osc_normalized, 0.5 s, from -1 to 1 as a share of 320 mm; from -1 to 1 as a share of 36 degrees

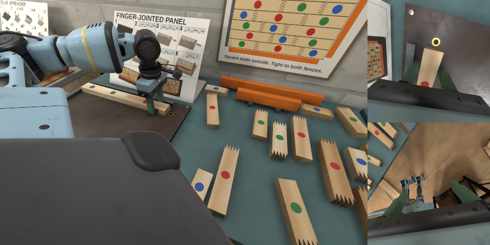R 305 -306 1158, 0 0 -100, 0 -100 0, 110. L 349 514 882, 1 0 -100, -83 -56 -1, 50. Base. Head 57 44. Camera 181 69 1242, 39 61 -69, 84 -54 0

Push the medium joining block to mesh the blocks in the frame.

[0.000, 0.000, 0.000, 0.000, 0.000, 0.000, -1.00, -0.033, 0.027, 0.098, 0.006, 0.011, 0.001, -0.06, 0.000, 0.000, 0.000, 0.000, 0.000]
